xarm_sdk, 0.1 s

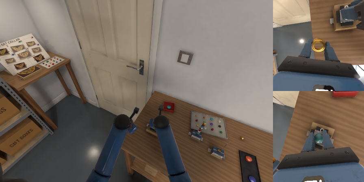R 572 -62 60, 50 5 -86, 10 -100 0, 29. L 515 83 94, 45 -13 -88, -60 -78 -19, 42. Base. Camera 111 10 803, 71 9 -70, 12 -99 0
right.set_servo_cartesian([571.9, -61.8, 60.1, 179.9, -30.4, 5.5])
right.set_gripper_position(258)
left.set_servo_cartesian([515.2, 82.6, 93.7, -168.0, -25.2, -42.9])
left.set_gripper_position(379)
base.move(0.0, 0.0, 0.0)

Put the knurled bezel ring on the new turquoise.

right.set_servo_cartesian([572.0, -61.7, 57.8, 179.9, -30.4, 5.5])
right.set_gripper_position(0)
left.set_servo_cartesian([515.3, 82.7, 93.7, -168.0, -25.2, -42.9])
left.set_gripper_position(288)
base.move(0.0, -0.1, 0.0)
